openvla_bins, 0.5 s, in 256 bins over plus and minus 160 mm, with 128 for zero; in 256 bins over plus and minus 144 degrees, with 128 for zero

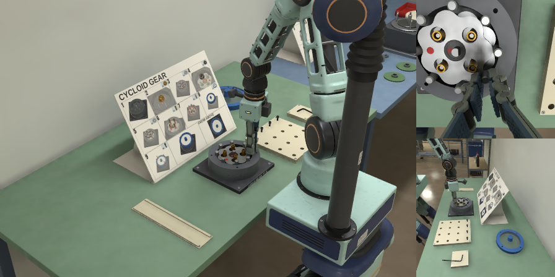R 137 27 1780, 0 84 55, 41 -50 77, 11. Base. Camera 1064, 0 -84 -55

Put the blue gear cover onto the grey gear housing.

128 127 127 128 128 128 50 128 128 128
